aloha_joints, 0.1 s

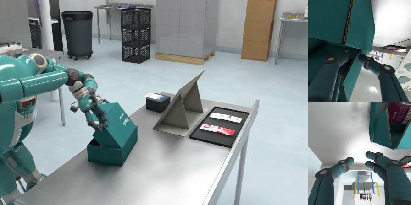R joints 110 69 -77 99 76 -75 -30, 622 -216 212, 51 -3 -86, 3 100 -1, 24, tips 0 -21 145, 12 21 146, -12 20 146. L joints 60 53 -50 117 9 -51 -19, 600 74 106, 84 -40 -37, 37 92 -15, 0, tips 0 6 144, 12 -9 147, -12 -9 147. Torso joints 438. Base. Camera 1084 -1325 797, -20 91 -37, 98 22 1
[1.054, 0.917, -0.878, 2.047, 0.159, -0.894, -0.333, 0.00, 0.000, 0.006, 0.144, 0.012, -0.009, 0.147, -0.012, -0.009, 0.147, 1.913, 1.203, -1.340, 1.734, 1.333, -1.310, -0.528, 0.19, 0.000, -0.021, 0.145, 0.012, 0.021, 0.146, -0.012, 0.020, 0.146, 0.438, 0.000, 0.000, 0.000]

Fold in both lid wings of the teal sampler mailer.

[1.058, 0.918, -0.882, 2.036, 0.168, -0.892, -0.338, 0.00, 0.000, -0.003, 0.140, 0.012, 0.006, 0.139, -0.012, 0.008, 0.139, 1.961, 1.032, -1.336, 1.462, 1.472, -1.434, -0.632, 0.19, 0.000, -0.021, 0.145, 0.012, 0.020, 0.146, -0.012, 0.020, 0.146, 0.437, 0.000, 0.000, 0.000]
